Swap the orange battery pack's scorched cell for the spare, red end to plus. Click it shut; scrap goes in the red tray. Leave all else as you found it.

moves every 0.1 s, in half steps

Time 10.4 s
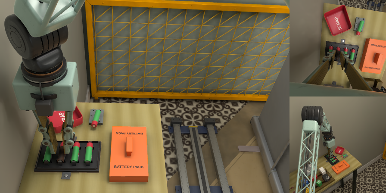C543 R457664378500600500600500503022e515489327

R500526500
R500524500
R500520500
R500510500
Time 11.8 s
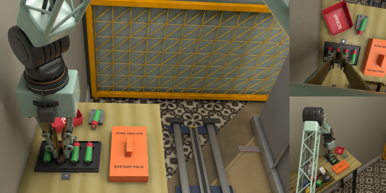C543 R457669378500600500600500503014e513493329

R500492500
R500486500
R500476500
R500466500
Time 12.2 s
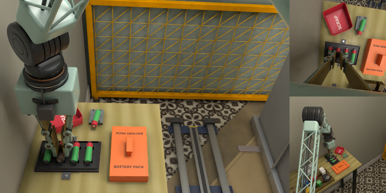C543 R457666378500600501600500503014e514491328

R500470500
R498478504
R496474524
R492474549
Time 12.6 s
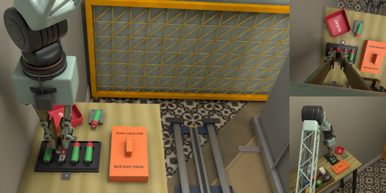C543 R457661379500600501600500503014e516488327

R488484575
R485494591
R482500599
R483504595
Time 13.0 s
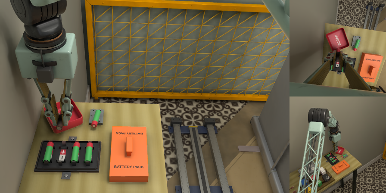C543 R454658397501600498600499503014e516496336

R484510583503500503500
R489516567
R492516544
R497516523
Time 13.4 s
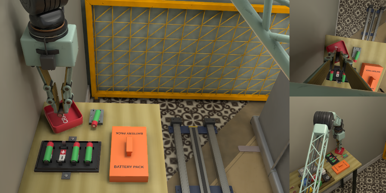C543 R451661412500600498600500503014e516505344

R498508510
hold
R500500500502500501500
hold
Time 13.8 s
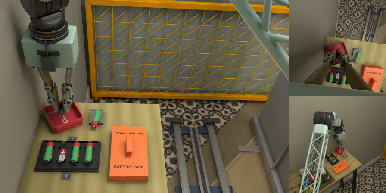C543 R451662413499600500600501503014e516506344

hold
R500512500
R500526500
R500538500
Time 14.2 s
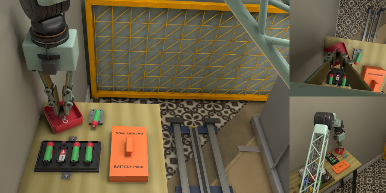C543 R451666413500600500600500503014e515507345

R501538498
R500530500
R500518500
R500506500
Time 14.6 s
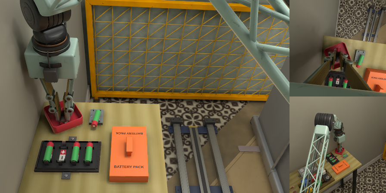C543 R451671413499600500600501503014e514511346

hold
hold
R500502500500500500510
R500502500499500502508
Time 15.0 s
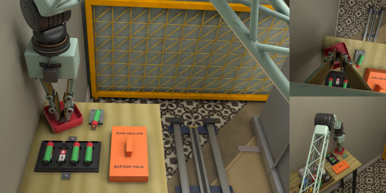C543 R451671413499600500600501503014e514510346

hold
R500502500500500500500
hold
hold
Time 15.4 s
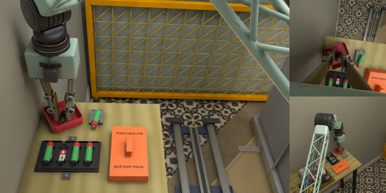C543 R451671413499600500600501503022e514510346

R502496501
R502484501
R500470500
R498460499
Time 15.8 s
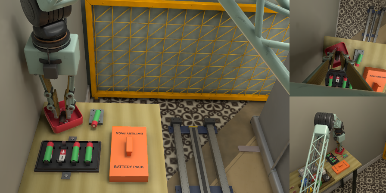C543 R451667413499600500600501503022e515509346

R519456497500502500500
R555458493499504497500
R586468491499510497500
R600484490498516499500
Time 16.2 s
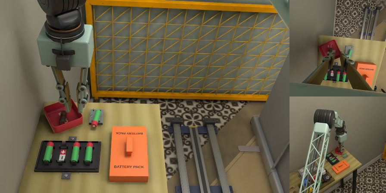C543 R464659411499600501600501498022e522499344

R593500490498518499500
R570512493499514497500
R537518494499508497500
R514512497
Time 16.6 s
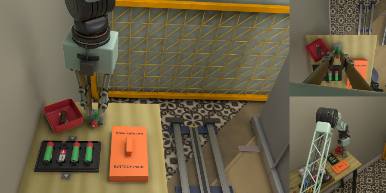C543 R476661410499600501599501489022e529493344

hold
R497500501
R499502502499500497500
R500502500
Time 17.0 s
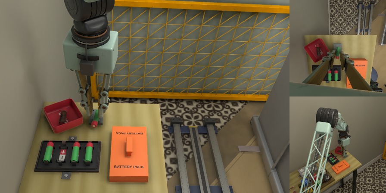C543 R476661410500600500599500490022e529493345

hold
hold
R501508498
R501516498
